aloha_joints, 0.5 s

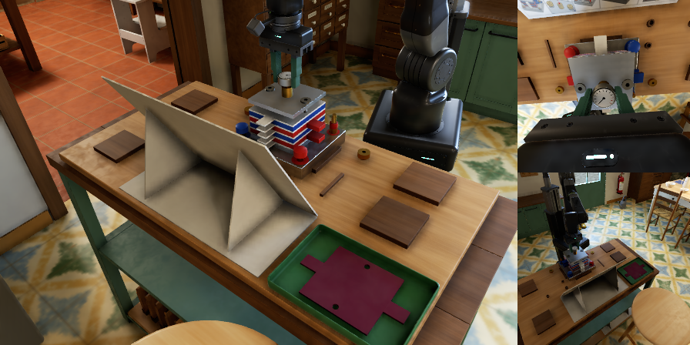R joints 31 18 83 0 78 -14, 395 -279 206, 0 0 -100, -29 -96 0, 40. Torso joints 328. Base. Camera 1228 34 645, -71 -34 -62, -39 92 -6
[0.543, 0.319, 1.456, -0.001, 1.368, -0.248, 0.37, 0.328, 0.000, 0.000, 0.000]

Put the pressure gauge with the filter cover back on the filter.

[0.543, 0.326, 1.477, -0.001, 1.340, -0.248, 0.28, 0.328, 0.000, 0.000, 0.000]
